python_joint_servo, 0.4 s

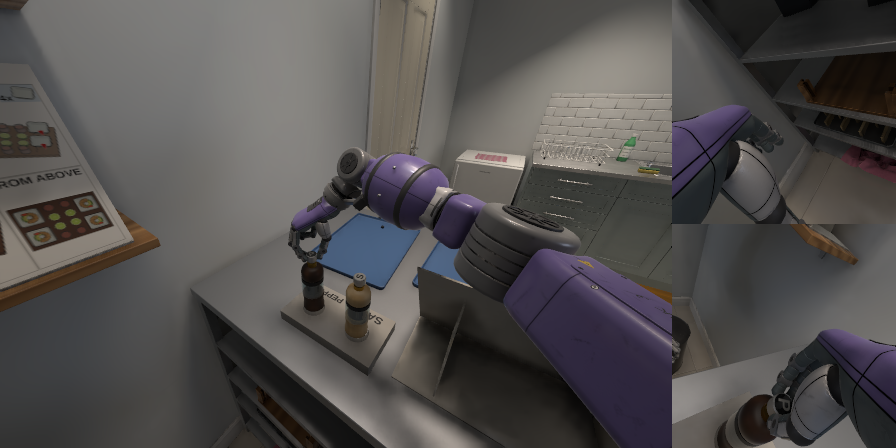R joints 101 12 -76 45 107 -75 -55, 595 2 1099, 0 -1 -100, 9 100 -1, 18, tips 15 30 124, 23 62 125, 6 63 125, -10 40 62. L joints -7 5 -7 91 -22 -37 40, 304 200 654, 0 -1 -100, -96 -30 0, 96, tips 15 12 123, 21 -106 124, 4 -106 125, -13 -107 122. Torso joints 508. Base. Head -6 29. Camera 130 -9 1430, 87 -9 -48, -10 -100 0
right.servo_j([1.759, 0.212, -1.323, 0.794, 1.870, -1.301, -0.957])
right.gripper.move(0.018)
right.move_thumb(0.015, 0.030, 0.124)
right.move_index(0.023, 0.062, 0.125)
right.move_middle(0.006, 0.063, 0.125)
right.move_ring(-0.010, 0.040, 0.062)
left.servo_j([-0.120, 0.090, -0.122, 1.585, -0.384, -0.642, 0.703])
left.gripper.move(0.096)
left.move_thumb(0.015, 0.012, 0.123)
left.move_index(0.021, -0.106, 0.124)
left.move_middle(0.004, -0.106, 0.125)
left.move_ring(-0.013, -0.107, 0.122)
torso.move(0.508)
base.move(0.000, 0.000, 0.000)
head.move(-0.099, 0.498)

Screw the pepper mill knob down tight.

right.servo_j([1.822, 0.403, -1.523, 1.293, 1.495, -0.972, 0.094])
right.gripper.move(0.003)
right.move_thumb(0.016, 0.042, 0.120)
right.move_index(0.022, 0.055, 0.123)
right.move_middle(0.006, 0.055, 0.123)
right.move_ring(-0.010, 0.041, 0.058)
left.servo_j([-0.120, 0.089, -0.121, 1.581, -0.384, -0.640, 0.703])
head.move(-0.097, 0.496)
